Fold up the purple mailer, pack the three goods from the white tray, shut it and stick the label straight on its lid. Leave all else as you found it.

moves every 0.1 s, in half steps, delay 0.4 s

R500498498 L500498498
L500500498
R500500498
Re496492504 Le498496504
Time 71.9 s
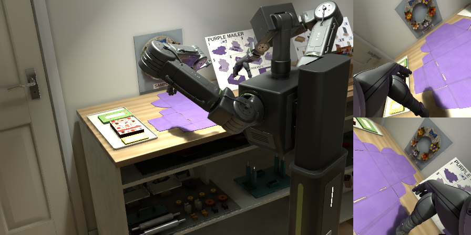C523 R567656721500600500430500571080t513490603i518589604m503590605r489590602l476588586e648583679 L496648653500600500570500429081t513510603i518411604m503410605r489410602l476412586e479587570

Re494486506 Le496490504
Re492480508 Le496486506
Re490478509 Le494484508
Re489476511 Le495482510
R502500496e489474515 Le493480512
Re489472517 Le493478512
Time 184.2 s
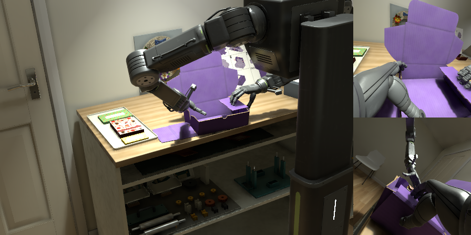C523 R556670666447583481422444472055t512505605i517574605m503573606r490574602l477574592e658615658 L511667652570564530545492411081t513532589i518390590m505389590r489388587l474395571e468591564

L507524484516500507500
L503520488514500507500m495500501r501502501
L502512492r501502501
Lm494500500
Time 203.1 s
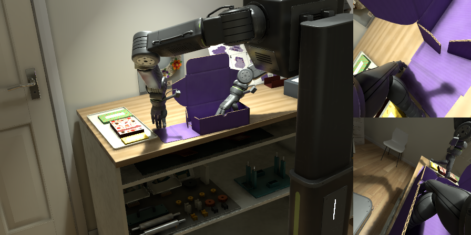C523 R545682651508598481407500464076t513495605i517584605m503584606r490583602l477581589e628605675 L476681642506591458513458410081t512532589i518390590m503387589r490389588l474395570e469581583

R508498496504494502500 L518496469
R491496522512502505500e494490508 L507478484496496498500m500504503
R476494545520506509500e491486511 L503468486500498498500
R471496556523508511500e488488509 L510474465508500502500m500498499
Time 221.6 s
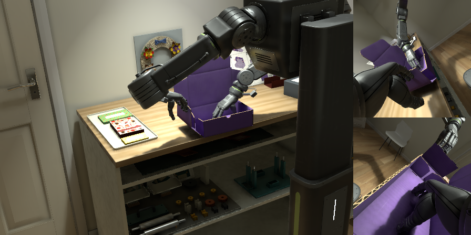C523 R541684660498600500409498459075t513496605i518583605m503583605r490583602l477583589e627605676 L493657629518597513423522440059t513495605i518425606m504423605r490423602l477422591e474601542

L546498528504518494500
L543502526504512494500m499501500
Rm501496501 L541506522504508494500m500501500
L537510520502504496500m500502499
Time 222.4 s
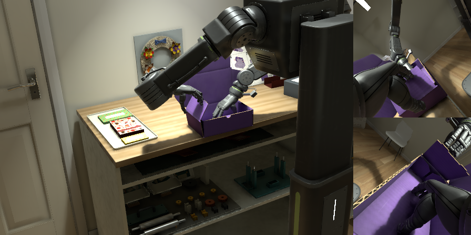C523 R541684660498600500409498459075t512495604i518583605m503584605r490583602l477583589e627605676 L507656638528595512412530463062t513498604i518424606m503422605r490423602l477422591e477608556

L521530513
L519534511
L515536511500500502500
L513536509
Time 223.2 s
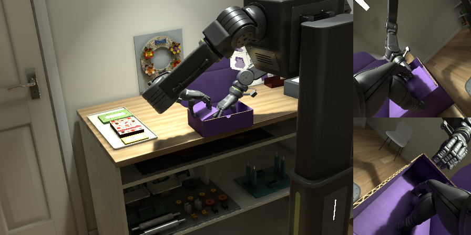C523 R541684660498600500409498459075t512496605i518583605m503584605r490583602l477583589e627605676 L515665643528595512412531463061t513498604i518424606m503424605r490423602l477422591e482614561

L502526502
L502522502500500502500
L502520502
Lm500500499
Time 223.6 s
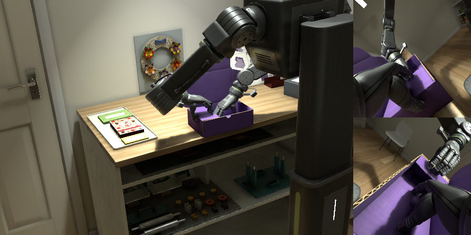C523 R541684660498600500409498459075t513496605i518583605m503584605r490583602l477583589e627605676 L516671644527596511412529463061t513498604i518424606m503424605r490423602l477422591e484616563

L502508500498500502500
hold
Li500501500
hold
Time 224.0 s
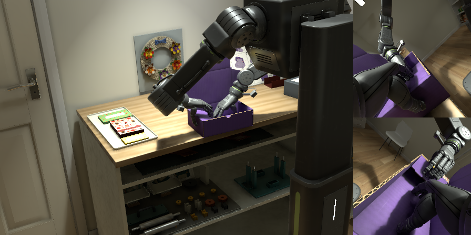C523 R541684660498600500409498459075t513495604i518583605m503584605r490583602l477583589e627605676 L516675645526596511411528463061t513498604i518424606m503424605r490423602l477422591e485617564

Rt500500501 Lm501500501
L502504500500500502500t500494500i500499500m500501501r500505500l500505501
L502510500498500504500
L500514500498500506500t500499500i500501500r500505500
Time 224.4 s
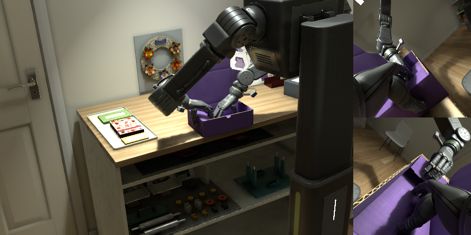C523 R541684660498600500409498459075t513495604i518583605m503584605r490583602l477583589e627605676 L516675645526596510411528463061t513498604i518424605m503424604r490423602l477422591e485617564

L498518500496500508500t500493500i500506500m500502500l500501500
L498518498496500508500m500502500r500501500
Rt500499499 L496516498496500508500t500492500i500505500m500503500r500501500l500502500
L494514496t500493500i500505500m500504500r500501500l500503500
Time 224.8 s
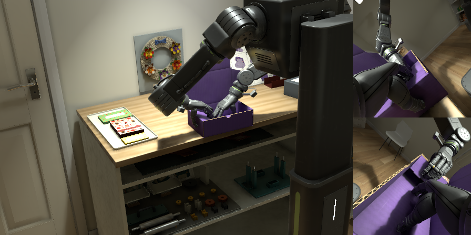C523 R541684660498600500409498459075t513496605i518583605m503583605r490583602l477583589e627605676 L516676644524597510411526463059t513495604i518423605m503424605r490427602l477427592e485617565

L492512496498500506500t501493500i500505500m500505500r500502500l500503500
L492510496498500506500i500506500m500505500r500501500l500503500
Rm501495502 L492508496498500506500t500495500i500506500m500505500r500501500l500503500
L494504496496500506500t500495500i500506500m500505500l500503500
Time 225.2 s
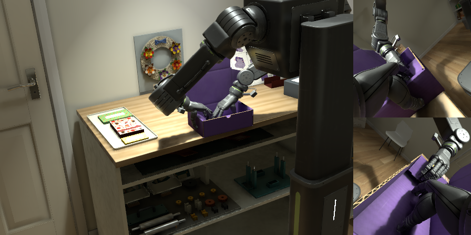C523 R541684660498600500409498459075t513495605i518583605m503584605r490583602l477583589e627605676 L515679644520598508410522463051t513491604i518427605m503427605r490429602l477429592e485617565

L494502496496500506500t500495500i499506500l500503500
L494500496i499506499m500505499r500501500l500503500
L494500496498500506500t500496499i500506499m500505499l500503500
L494498496498500506500t500495499l500503500
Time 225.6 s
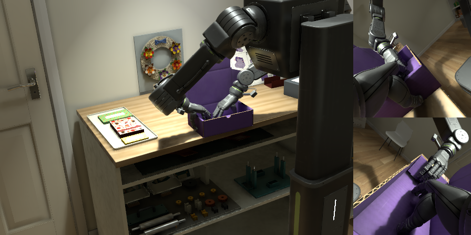C523 R542684660498600500409498459076t513495604i518583605m503584605r490583602l477583589e627605676 L514680644517598507409518462042t513485604i518431605m503430605r490430602l477433592e485617565

Rm500495501 L494494496498500506500t500495499i500505500m500504500l500503500
L494492496498500504500t500494499i500506500r500501500
L494490496498500504500t500494499i500507500m500505500l500502500
Rm501494501 L494490496t500493499i500507499m500505499l500502500e488488501
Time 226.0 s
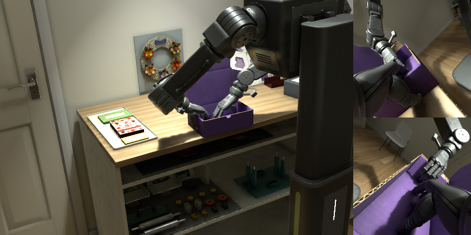C523 R542684660498600500409498459076t513495604i518583605m504584605r490583602l477583589e627605676 L512680643513599505409514462034t513481604i518434605m503434605r490431602l477436592e484616565

L496488498498500504500t501493499i500508499m500505499r500502500l500503500
L496488498t501492499i500509499m500506499
Rt500500501 L498486500t501492498i500509499m500506499l500503500
Rt500501501 L500486500t500491497i499509498m500506499r500502500l500503500
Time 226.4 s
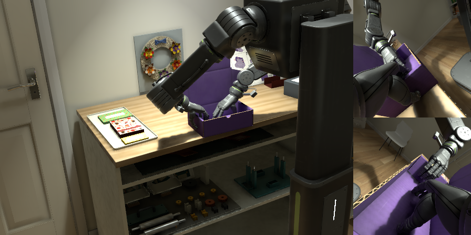C523 R542684660498600500409498459076t512495604i518583605m503584605r490583602l477583589e627605676 L511679643511599504408512462025t513475603i518437605m503437605r490431602l477439592e483615565

L500484500t500490497i499511498m500507499l500503500
L500486498t501488496r500502500
Lt501487495i500511497m500506498r500502500l500502500
Lt501485494i500512497m500507498r500503500l500503500
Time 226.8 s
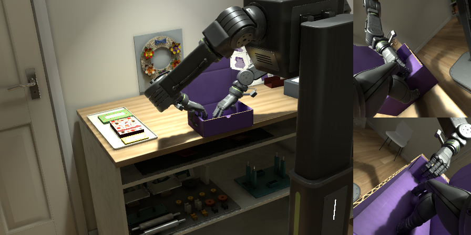C523 R541684660498600500409498459076t513495605i518583605m503583605r490583602l477583589e627605676 L511678643509599504408510462019t514472603i518440605m503440605r490433602l477442592e482613565

Lt501484494
Rt500501499m500495502 Lt501483493i500512496m501507498r500503500
Lt502481492i499513496m501507498r500503500
L502494500t502479491i499514496m501508498r500503499
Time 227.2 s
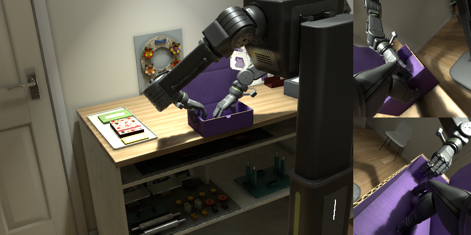C523 R541684660498600500409498459075t513495605i518583605m504583605r490583602l477583589e627605676 L511676643509599504408510462016t513471603i518443605m503442605r490436602l477445592e481613564

L502490500r500503499
L500486500t502477489i500515495m500508497r500503500
L500486500t503475489i500516495m500509497
Lt503474487r500502500l500501500
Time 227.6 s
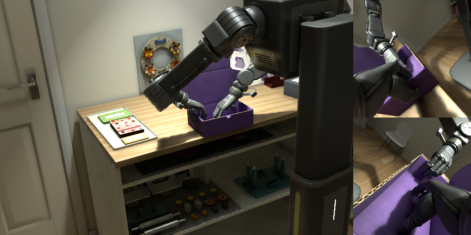C523 R542684660498600500409498459075t513495604i518583605m503584605r490583602l477583589e627605676 L511676643509599504408510462015t513471603i517444605m504443605r490440602l477446592e481613564

Rt500500501 Lt503473487i499517494m500510496r500503500
Lt503472486i499519494m500511496l500502500
Lt503471485i499519493m500512496r500503500
Lt503470484i499520493r500503499
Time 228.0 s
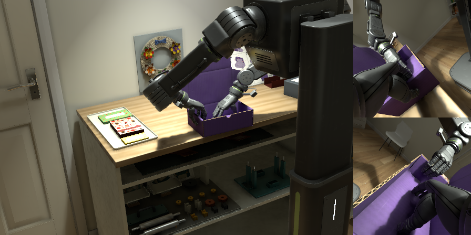C523 R541684660498600500409498459075t513496604i518583605m503584605r490583602l477583589e627605676 L511675643509599504408510462014t513470603i518444606m504443606r490442602l477446592e481613564

Lt504468483i499521492m501513495r500504499l500503499
Lt504467482
Rm501494502 Lt504466480i499521491
L500492498
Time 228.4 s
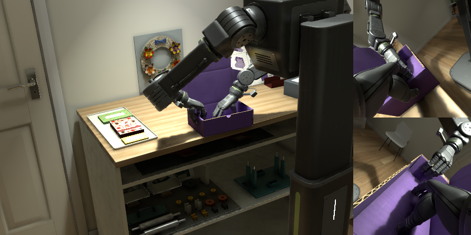C523 R541684660498600500409498459075t513496605i518583605m503584605r490583602l477583589e627605676 L511675643509599504408510462013t513470604i518445606m503444606r490444602l477447592e481613564

Rt500499499 L500486498t504464478i498522490m500513494l501502500
L500482498
L502482500
Rm500495503 L502486500t504464478i496522491m500512495r500503499
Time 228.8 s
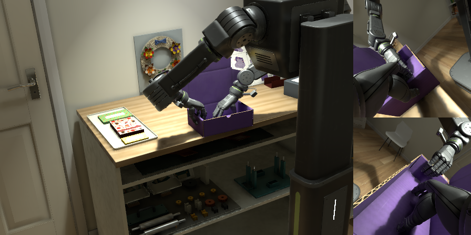C523 R541684660498600500409498459075t513496605i518583605m504583605r490583602l477583589e627605676 L511675643509599504408510462013t513470604i519445606m504445606r490445602l477447592e481613564

Li496519492r500503499l500503499
Rt500501501m499496503
Rm499497503 Lt504466478i494519492r500502500
Li492518491m501508497
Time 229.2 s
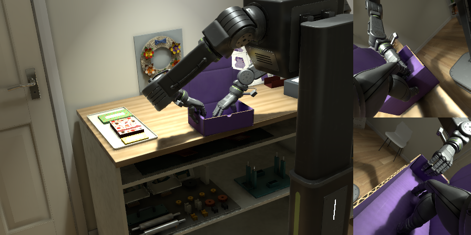C523 R541683660497600500409497459075t513495604i518583605m504582605r490583602l477583589e628604676 L510674642509599504408510462004t514466603i521450604m503450604r490448601l478448592e480612564

Rm499497503 Lt503465477l500501500
hold
Rm499498503 L502494502t503471483i497516493m501507497r500502500
L502504502t502475487i496513494m500505498r500501500
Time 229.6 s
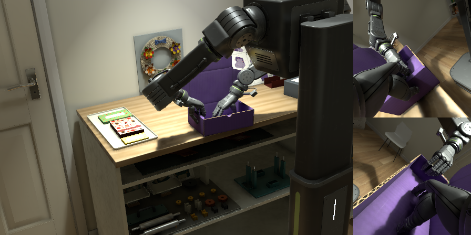C523 R541683660497600499409497459074t513495605i518583605m504582605r490583602l477583589e628604676 L511674642509599504408510462003t514467603i519451605m503450604r490449601l478449591e480612564

Rm498498503 L502512500t501478489i496511495m500504498
L502518502500500498500t500480491i496510496m500503499l500501500
Rm499499502 L500524504494500496500t501481491i499508497
Rm500499501 L498530506485502491500t501482492i499507497m500502499
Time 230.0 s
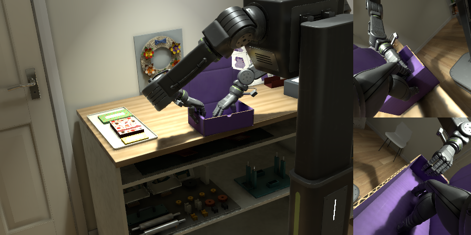C523 R541684660497600499409497459074t513496605i518583605m504582606r490583602l477583589e628604676 L510674643509599504408510462004t514467603i520451605m504450605r490449601l478449591e481612564

Rm500500501 L498540508481502487500t501483493i500506498
Rt500503500i499498500m501502499 L499546510479502487500t501484494i500509497m500504498l499500500
Rt500509501i499495501m502500499 L500548508483502489500t501485494i500509497
Rt500514501i500493501m502499499 L502544506488502493500t500485494i500508497
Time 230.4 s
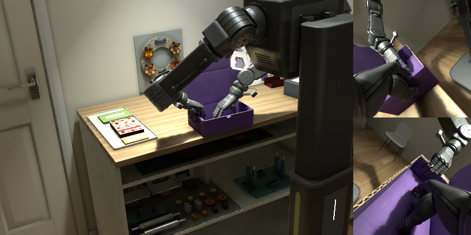C523 R542684660498600500409498459074t512496605i518583605m502582607r490583602l477583589e627605676 L510677643512599501408512462004t514467603i517450605m503450605r490449601l478449592e482613567

R504510500t500510502i500497501 L502538502m500503499l500501500
R504504498t500507501i500499500 L504534500t499485494m500503499l500501500
R504502500t500503501i501500500m500499501 L502532500496498500500t499485494
R502502500t500501500i501501500
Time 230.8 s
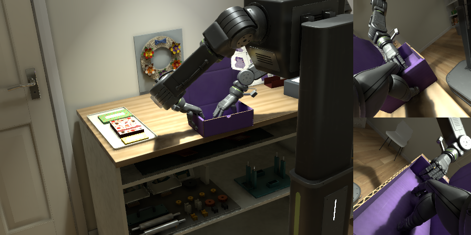C523 R542684660499600500409499459072t513497605i517580606m503583605r490583602l477583589e627605676 L510682644519598492409515462004t515467603i518451605m503450604r490449601l477448592e486615574

R500502504500500500500t501499500m500500501 L500502504500500500500
hold
hold
hold
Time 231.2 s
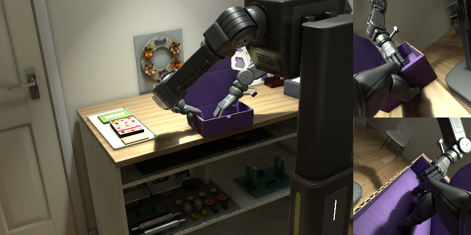C523 R542684660500600500409500459069t512500606i518580606m503583605r490583602l477583589e627604676 L510683645519598492408514463004t516468603i518451604m503451604r490450601l477449592e487616576

hold
hold
R504502496t500499500 L502504496
Ri500501500 L504504494 B501501499
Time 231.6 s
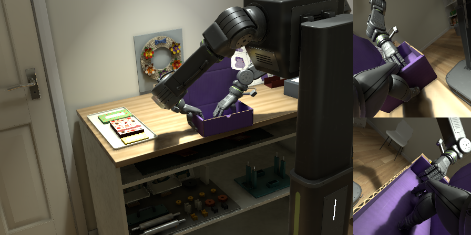C523 R542684660499600500409499459070t512499605i518581606m503582605r490583602l477583589e627604676 L509683645518598492408514463005t516468603i518451604m503451604r490450601l477449592e487616575

R506502494 L506504492 B503503497
R508502492500498498500t500501500i499500500 L507504488498496498500 B504504496
R507502490500496498500t500504500i500498500m501500500 L507504486 B505505494
R509502487t501505500i500497500 L509504481500494500500 B506506493
R511502485500496500500 L513504479 B507507492
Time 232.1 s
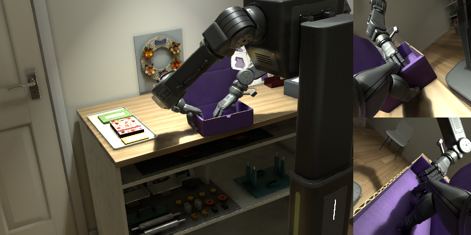C523 R542684660499600501409499460071t512498606i518582606m503582605r490583602l477583589e627604676 L510683645518598492408514463005t516468603i518451604m503451604r490450601l477449592e486616576

R513502483500494500500t500499500i500501500m500501500 L513504479500494500500 B507508491
R515502481t500498500m500501500 L515504477498494498500 B508509490
R517502479500494498500t500497500i500502500 L517504473498494498500 B510510489
R519502479498494498500 L519504471500492498500 B511510488
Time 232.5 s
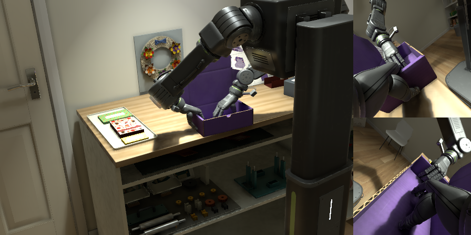C523 R542684661500600501408500460066t513502605i518580606m503582605r490583602l477583589e627604676 L510683646518598492408514463005t516468603i518451605m503450604r490450601l477449592e482616575

R519502479498494498500t501497500 L520504471500492498500 B511511487
R521502479500492500500 L522504469500492498500 B511511487
R521502477500492500500 L522504469500492500500t500486494m501504498l499501500 B511511486
R521502477500492500500t500502500i500499500 L522504467500492500500 B511511486
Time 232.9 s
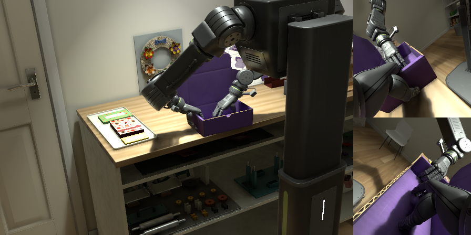C523 R541684661499600501408500460070t512500605i518582606m503582605r490583602l477583589e626604676 L509683646518598492408514464004t516467603i518450605m503450605r490450601l477449592e476617575

R521502477500494498500t500506500i500497500m500498500 L524504469498492498500 B511512486
R521502477500494498500t500508500i500496500 L524504469498492498500 B511512486
R521502477500492498500t500506500i500498500 L522504469498492498500 B511511487
R521502477t500501500i500501500 L522504469500492498500 B511511487
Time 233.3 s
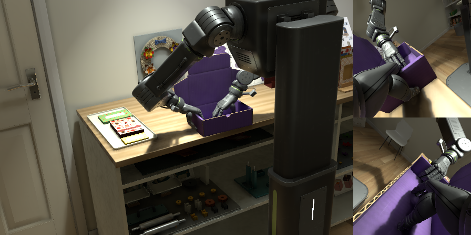C523 R541684661499600500408499460072t513498606i518582606m503583605r490583602l477583589e627604676 L509683646518598492408514464004t516467603i518450605m504450604r490450601l476449592e468617576

R521502479500494500500t500498500i500502500m500500501 L520504469t500486495i499508497l501501500 B511511488
R519502479500494500500t500497500i500502500 L520504471500494500500 B510510488
R517502481500494500500t500496500i500502500 L519504473498494500500 B509509489
R515502483500494500500 L517504475498494500500 B508508490
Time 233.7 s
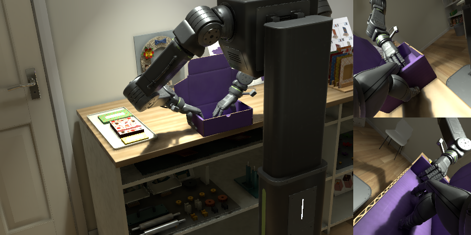C523 R542684661500600501408500460065t512503605i518579606m503582605r490583602l477583589e626604675 L509683646519598492408514463004t516467603i518450605m504450604r490450601l476450592e461617577

R515502485t501497500m501501500 L517504477498494498500e495496486 B507507492
R513502485500496498500 L515504479500494498500 B506506493
R511502487500496498500 L513504481 B505506494
R509502487t500503500i500499500m500499500 L511504483500496500500 B504505495
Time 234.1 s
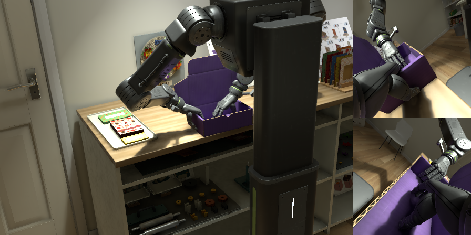C523 R542684661499600501408500460069t512500605i518581606m503582605r490583602l477583589e627604675 L509683646518598492408514464004t516467603i518450605m504450604r490450601l477450592e455617579

R507502490t500506500i500497500 L507504486 B503503496
R506502492500498500500t500507500
R506502496t500502500i500499500 L504504492
Rt500499500i500501500
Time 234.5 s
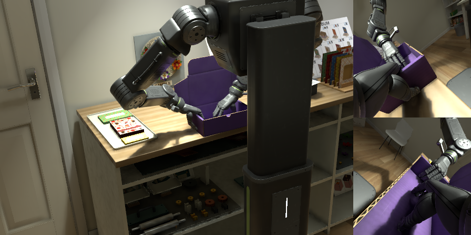C523 R542684661500600501408500460072t513497605i518582606m503582605r490583602l477583589e626604674 L509683646519598492408515463005t516468604i518450605m504450604r490450601l476450592e451616581

Rt501498500i500502500m501500500
Rt501497500i500502500 Ll502501500
hold
Rt501497500i500501500
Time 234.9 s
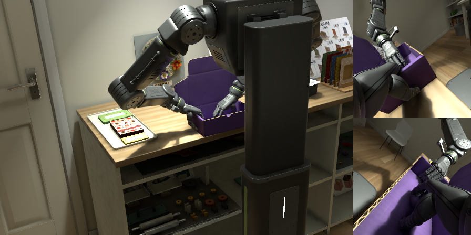C523 R542684660499600501409500460067t512501605i518579606m503582605r490583602l477583589e627604674 L510683645519598492408514463004t516468604i518450605m504450604r490450601l476450592e450616581

hold
hold
L500500498500500500500t501482492i499511496m500505498l500501499
R500502500 L500502500t503471483i499518492m500509496r500502500
R496502508 L497500510t504466478i499521490m500510495r500503499
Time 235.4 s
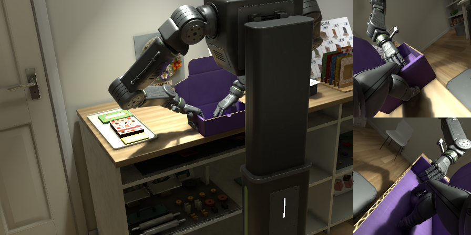C523 R542684660499600501409500460071t513498605i518582606m503582605r490583602l477583589e627604674 L510683645519598492408515463004t516467604i518450605m504450604r490450601l478450592e450616581

R491502520 L491500520m500511495l500501500
R484502535500502500500 L484498537500500500500r500503499
R478502547 L479498549
R475502559 L473498561l500502500
R471502566 L470500568500500500500
R470502570500502500500 L470500572
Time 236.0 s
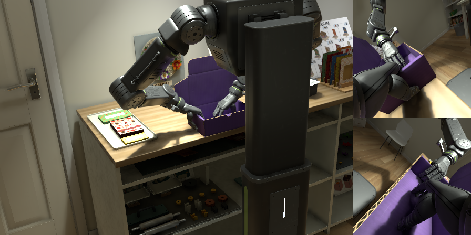C523 R541684662499600501409500459071t513498605i518582606m503582605r490583602l477583589e625603675 L509683647518598492408514464003t516466603i518450605m503451604r490450601l477450592e451617583

R470502570 L468498572500500500500
R471502566t500501500 L470498568500500500500
R475502559500502500500 L473498561
R481502549t500502500i500499500 L479500551500500500500
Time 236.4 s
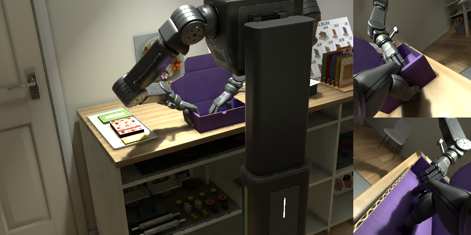C523 R537684672499600501408499460072t513497605i518582606m504582605r490583602l477583589e620603677 L504683658518598492408514465003t517466603i518450605m503451605r490451601l477450592e454617591

R484502537 L484500539
R491502520t500501500 L489500523
R496502508i500501500 L495500510t503468479l500503499
Rt501500500
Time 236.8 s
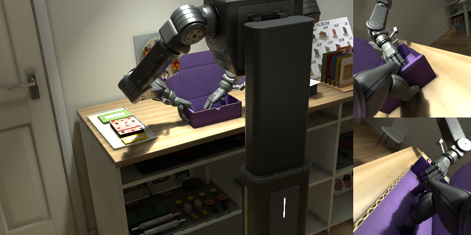C523 R532684684499600500408499461072t513498605i518582606m504582605r490583602l477583589e614604677 L499683669518598491407514465003t516466603i518450605m503451605r490451601l477451592e458617601

Rt501499500
Rt501499500m500500501
hold
L502498500500500500500t501482492i499511496m501506498r500502500l500501500
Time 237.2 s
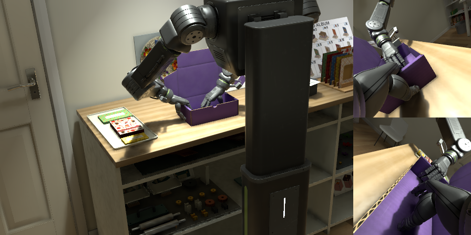C523 R530684688499600500408499462072t512498605i518582606m503583605r490583602l477583589e612605677 L497683673518598491407514466003t516466603i518450605m503451605r490451601l477451592e459617604

Lt500501500i500501500m500501500r500499500l500499500
Rt501501500i500499500 Li500499500m500499500
L500498500t500501500i500498500m500498500r500498500l500498500
L500496500t500501500i500498500m500497500r500497500l500497500
